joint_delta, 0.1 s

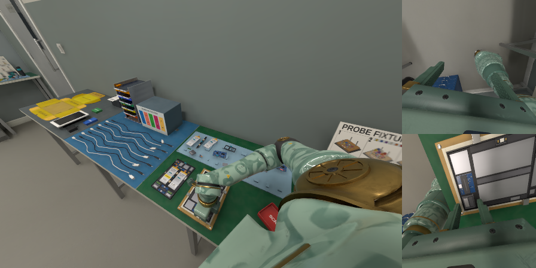R joints 41 55 -81 129 -164 99 22, 260 -211 939, 0 0 -100, 38 -93 0, 38. L joints 83 91 -78 130 128 -112 75, 299 398 1161, 0 0 -100, 0 -100 0, 110. Torso joints 479. Base. Camera 95 -53 1528, 62 -48 -62, -62 -79 0

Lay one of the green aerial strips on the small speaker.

R503500501503502505499500 B500500500
